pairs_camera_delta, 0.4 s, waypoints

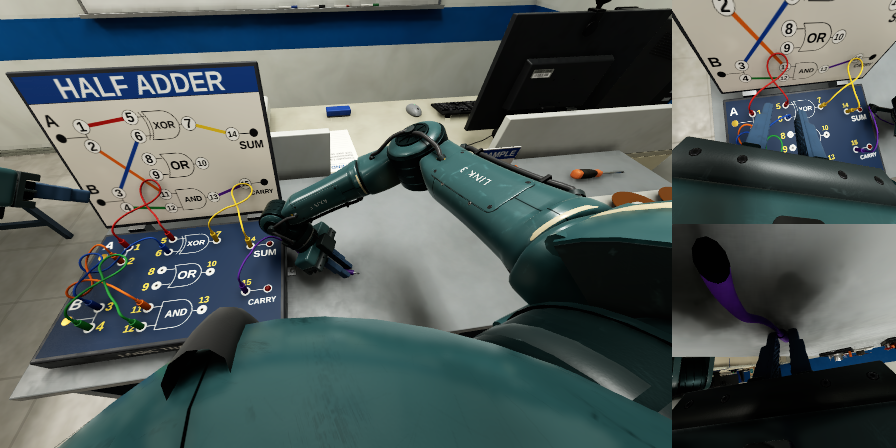R 22 110 589, 70 59 40, 27 -74 62, 14. L -446 -50 405, 12 3 99, 98 16 -12, 30. Base. Head -22 50. Camera 537, 0 -64 -76

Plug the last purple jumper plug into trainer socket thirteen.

R: position x=+0 y=-2 z=-3 rotation rx=+0.4 ry=-1.0 rz=+0.5 grip=-14 | L: position x=+0 y=-1 z=+1 | base forward=+0 left=+0 turn_left=+0.0
